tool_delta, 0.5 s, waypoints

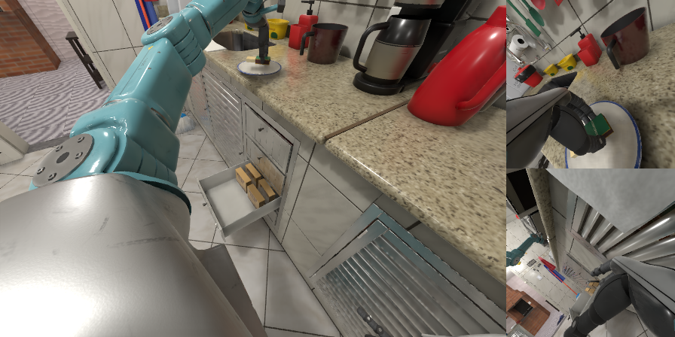R 229 541 -27, -88 -7 48, 48 -1 88, 70, tips 15 -12 123, 21 106 124, 5 40 64. L 38 203 736, 9 100 0, -18 1 -98, 31, tips 16 -22 124, 21 -68 125, 4 -68 125. Camera 829, 0 74 67, 100 0 0

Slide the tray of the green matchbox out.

R500500500500501500499t500500500i500500500m500500500 L497494526500500500485t501484496i499509498m500505498
